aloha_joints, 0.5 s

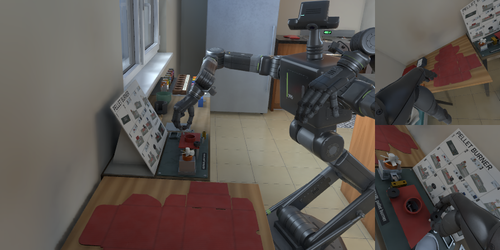R joints 102 45 -100 110 57 -63 66, 543 -143 100, 0 0 -100, 99 16 0, 19, tips 15 29 124, 24 65 125, 6 63 125, -10 43 56, -22 42 51. L joints -42 84 99 121 96 -100 25, 328 429 333, 0 0 -100, -100 0 0, 96, tips 15 12 123, 21 -106 124, 4 -106 125, -13 -107 122, -28 -104 102. Torso joints 202. Base. Camera 922 1155 630, -27 -89 -36, -96 28 2
[-0.731, 1.464, 1.721, 2.108, 1.674, -1.753, 0.440, 1.00, 0.015, 0.012, 0.123, 0.021, -0.106, 0.124, 0.004, -0.106, 0.125, -0.013, -0.107, 0.122, -0.028, -0.104, 0.102, 1.776, 0.779, -1.752, 1.912, 0.987, -1.100, 1.148, 0.20, 0.015, 0.029, 0.124, 0.024, 0.065, 0.125, 0.006, 0.063, 0.125, -0.010, 0.043, 0.056, -0.022, 0.042, 0.051, 0.202, 0.000, 0.000, 0.000]

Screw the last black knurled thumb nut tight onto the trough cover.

[-0.731, 1.464, 1.721, 2.107, 1.674, -1.752, 0.439, 1.00, 0.015, 0.012, 0.123, 0.021, -0.106, 0.124, 0.004, -0.106, 0.125, -0.013, -0.107, 0.122, -0.028, -0.104, 0.102, 1.769, 0.776, -1.753, 1.910, 0.974, -1.095, 1.154, 0.04, 0.016, 0.043, 0.120, 0.022, 0.055, 0.122, 0.006, 0.057, 0.122, -0.010, 0.043, 0.056, -0.021, 0.042, 0.051, 0.202, 0.000, 0.000, 0.000]
